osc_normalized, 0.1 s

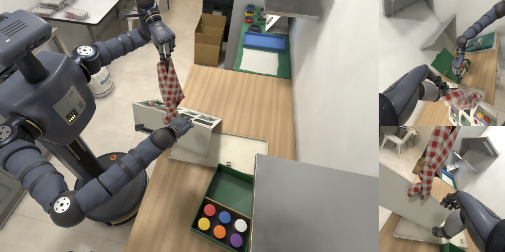R 546 68 251, 3 25 -97, 15 96 25, 62, tips 15 8 124, 21 85 125, 4 85 125, -12 86 122, -28 88 109. L 435 242 469, 19 -17 -97, -72 64 -26, 0, tips 12 -39 125, 26 -46 124, 7 -52 126, -10 -43 56, -22 -42 51. Base. Camera 735 -415 1002, -17 57 -81, 96 29 0

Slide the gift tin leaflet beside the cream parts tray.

[0.004, 0.066, 0.012, 0.032, -0.007, 0.026, -0.29, 0.000, 0.000, 0.000, 0.000, 0.000, 0.000, 0.000, 0.000, 0.000, 0.000, 0.000, 0.000, 0.000, 0.000, 0.000, 0.000, 0.000, 0.000, 0.000, 0.000, 0.000, 0.99, 0.000, 0.000, 0.000, 0.000, 0.000, 0.000, 0.000, 0.000, 0.000, 0.000, 0.000, 0.000, 0.000, 0.000, 0.000, 0.000, 0.000, 0.000]
